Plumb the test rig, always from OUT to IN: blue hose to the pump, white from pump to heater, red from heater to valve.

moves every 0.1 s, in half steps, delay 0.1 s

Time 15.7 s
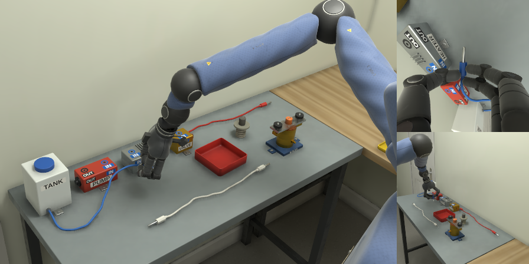C535 R472752563462590522509528404006t500484658i515515660m485510661e599633578

R460472501506522532500
R462472503506522532500
R464470504506520532500e499514504
R467470506506520533500
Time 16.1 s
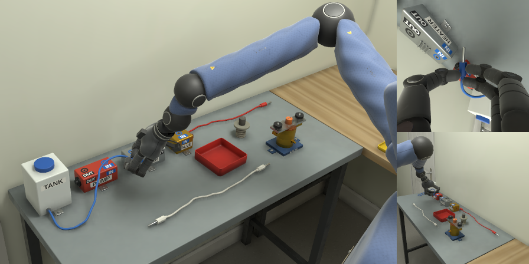C535 R464746564448579533487531406006t500484658i515514660m485510661e599635578

R470470503506520533500
R474474501506522532500
R476474500506522532500
R477472496506520532500
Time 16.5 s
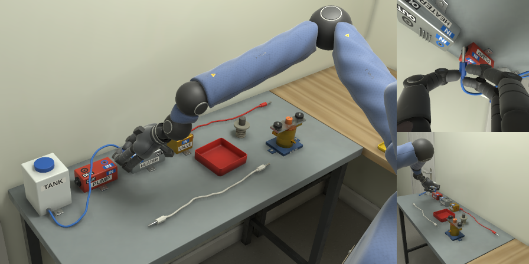C535 R458741566438565543468529410006t500484658i515514660m485510661e598638579

R479472494506520533500e473516495
R479476494508522533500e462518491
R479478496508522531500e458530491
R477480498506522532500e454540492
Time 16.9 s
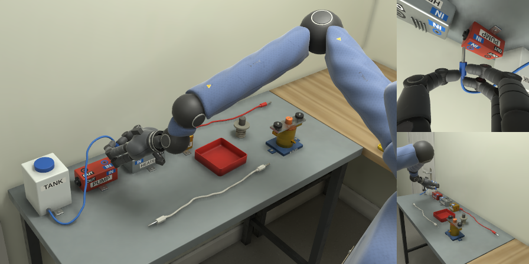C535 R453735566432548555448522417006t500484658i515514660m485510661e591641577

R478482502506522532500e450548491
R475486507506522532500e445558489
R473490511508522531500e447570489
R472496515507520527500e454574490
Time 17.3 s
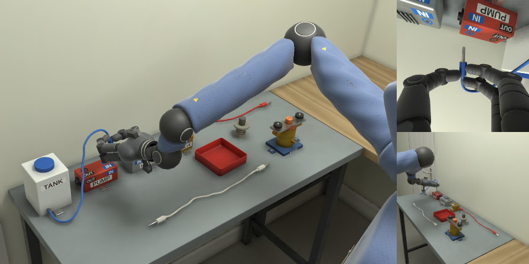C535 R447731568433528569431509429006t500484658i515514660m485510661e579654575

R475502519506518523500e461566489
R481502518505512515500e474542492
R488500512504508509500e484522493
R496498503501504506500
